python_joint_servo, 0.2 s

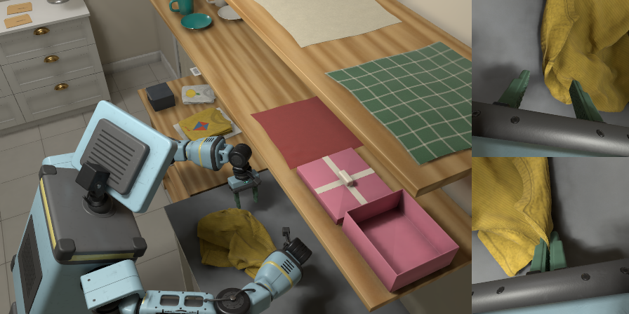R joints -61 147 77 63 -61 66 112, 644 -201 33, 1 43 -90, 100 -1 1, 3. L joints 110 14 -70 62 84 -89 -46, 635 61 88, -1 -27 -96, -100 1 0, 62. Torso joints 365. Base. Camera 157 -948 1449, 28 65 -71, 91 -42 -2
right.servo_j([-1.065, 2.558, 1.350, 1.103, -1.066, 1.154, 1.963])
right.gripper.move(0.003)
left.servo_j([1.911, 0.253, -1.227, 1.074, 1.473, -1.550, -0.802])
left.gripper.move(0.062)
torso.move(0.365)
base.move(0.000, 0.000, 0.000)

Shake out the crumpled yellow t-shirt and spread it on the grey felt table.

right.servo_j([-1.065, 2.559, 1.351, 1.103, -1.066, 1.154, 1.962])
right.gripper.move(0.000)
left.servo_j([1.963, 0.245, -1.272, 1.099, 1.438, -1.641, -0.756])
left.gripper.move(0.068)
